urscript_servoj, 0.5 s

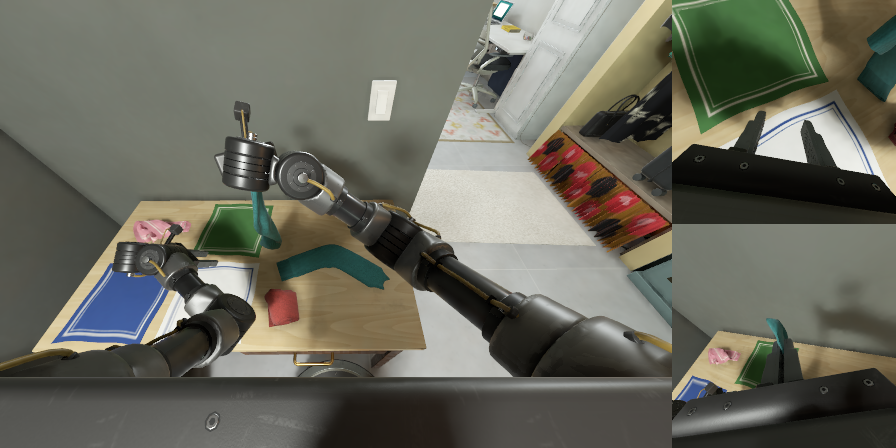R joints 57 -18 -54 91 -24 -88 64, 580 210 1189, 80 35 -49, 41 -91 1, 3. L joints 27 -6 52 94 33 -110 -117, 496 429 847, 44 -38 -82, -61 -79 5, 50. Torso joints 824. Base. Head 0 52. Camera 124 1 1512, 61 0 -79, 0 -100 0
servoj([0.9958, -0.3083, -0.9359, 1.5868, -0.4109, -1.5330, 1.1192]) # right
rq_move(248) # right
servoj([0.4697, -0.0978, 0.9146, 1.6479, 0.5808, -1.9267, -2.0346]) # left
rq_move(139) # left
set_torso([0.824])
set_base([0.000, 0.000, 0.0000])
set_head([-0.0003, 0.9092])

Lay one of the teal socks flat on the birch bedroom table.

servoj([1.1269, -0.2595, -0.9922, 1.3255, -0.3074, -1.3251, 1.1491]) # right
rq_move(255) # right
servoj([0.4700, -0.0978, 0.9142, 1.6470, 0.5808, -1.9261, -2.0343]) # left
